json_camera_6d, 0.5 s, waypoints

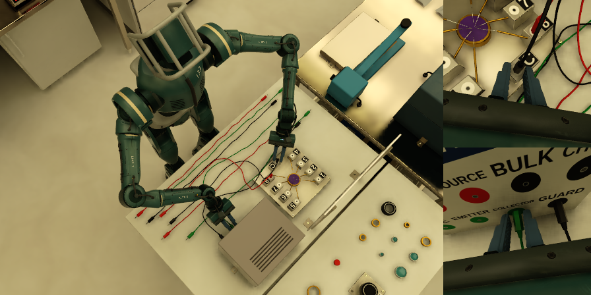R 46 336 1724, 53 74 42, -72 65 -24, 20. L 253 49 1824, -11 88 46, -98 -16 6, 20. Base. Camera 1783, -1 -37 -93
{"right": {"position": [0.046, 0.336, 1.724], "rotation": [0.452, 0.175, -0.875, -0.719, 0.652, -0.241], "gripper": 0.020}, "left": {"position": [0.253, 0.049, 1.824], "rotation": [-0.131, 0.443, -0.887, -0.985, -0.162, 0.065], "gripper": 0.020}, "base": [0.000, 0.000, 0.000]}

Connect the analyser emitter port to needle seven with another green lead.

{"right": {"position": [-0.013, 0.306, 1.681], "rotation": [0.168, 0.330, -0.929, -0.963, 0.255, -0.084], "gripper": 0.020}, "left": {"position": [0.297, -0.057, 1.813], "rotation": [-0.375, 0.756, -0.537, -0.927, -0.288, 0.241], "gripper": 0.020}, "base": [0.000, 0.000, 0.000]}
